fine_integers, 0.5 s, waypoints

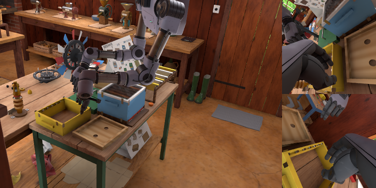R 481 -97 198, 32 5 -95, 31 94 15, 24, tips 15 27 124, 22 67 125, 5 66 125, -11 40 66, -27 37 60. L 468 156 190, 27 -10 -96, 31 95 -2, 24, tips 15 -27 124, 22 -66 125, 5 -66 125, -11 -40 66, -27 -38 60. Base. Camera 557 1437 962, -28 -85 -46, -96 27 8
48127,-9657,19819,4736,27830,1506,2403,1476,2747,12406,2222,6651,12501,500,6648,12494,-1134,4032,6557,-2701,3748,5954,46829,15615,18996,4385,28160,-899,2380,1493,-2722,12380,2216,-6591,12495,500,-6613,12495,-1132,-4018,6575,-2708,-3783,5977,0,0,0

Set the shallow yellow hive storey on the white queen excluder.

48104,-9731,19816,4734,27835,1455,2416,1491,2783,12409,2179,6698,12494,500,6653,12491,-1146,4054,6582,-2755,3739,5885,46757,15556,18980,4375,28154,-929,2396,1500,-2702,12382,2192,-6535,12494,500,-6539,12489,-1149,-4016,6585,-2710,-3782,5985,7330,9303,-2794
